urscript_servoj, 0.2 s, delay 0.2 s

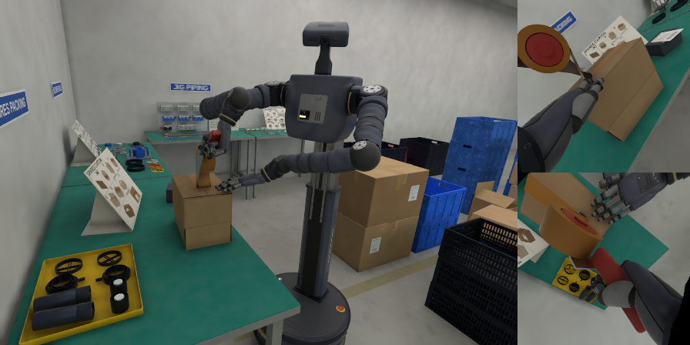R joints 77 23 -72 92 48 -103 -89, 624 -144 392, 79 -46 -41, -34 23 -91, 0, tips 41 63 102, 20 38 75, 5 40 73, -10 38 59, -22 38 54. L joints 63 18 -107 106 5 -43 72, 411 -123 169, 16 -23 -96, -56 78 -28, 31, tips 55 -104 74, 28 -143 94, 5 -156 99, -17 -146 96, -40 -123 85. Torso joints 869. Base. Camera 1252 555 625, -78 -55 -30, -59 80 5
servoj([1.3390, 0.3988, -1.2635, 1.6100, 0.8429, -1.7982, -1.5571]) # right
rq_move(255) # right
set_thumb([0.041, 0.063, 0.102]) # right
set_index([0.020, 0.038, 0.075]) # right
set_middle([0.005, 0.040, 0.073]) # right
set_ring([-0.010, 0.038, 0.059]) # right
set_little([-0.022, 0.038, 0.054]) # right
servoj([1.0990, 0.3086, -1.8704, 1.8479, 0.0947, -0.7542, 1.2489]) # left
rq_move(173) # left
set_thumb([0.055, -0.104, 0.074]) # left
set_index([0.028, -0.143, 0.094]) # left
set_middle([0.005, -0.156, 0.099]) # left
set_ring([-0.017, -0.146, 0.096]) # left
set_little([-0.040, -0.123, 0.085]) # left
set_torso([0.869])
set_base([0.000, 0.000, 0.0000])

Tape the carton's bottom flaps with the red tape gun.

servoj([1.3813, 0.1290, -1.3319, 1.2394, 0.7982, -1.7484, -1.6331]) # right
set_thumb([0.034, 0.074, 0.097]) # right
set_index([0.020, 0.043, 0.053]) # right
set_middle([0.007, 0.041, 0.053]) # right
set_little([-0.021, 0.038, 0.054]) # right
servoj([1.1221, 0.2878, -1.8915, 1.8242, 0.1622, -0.7479, 1.2309]) # left
rq_move(212) # left
set_index([0.028, -0.141, 0.098]) # left
set_middle([0.005, -0.147, 0.108]) # left
set_ring([-0.018, -0.140, 0.102]) # left
set_little([-0.040, -0.123, 0.086]) # left
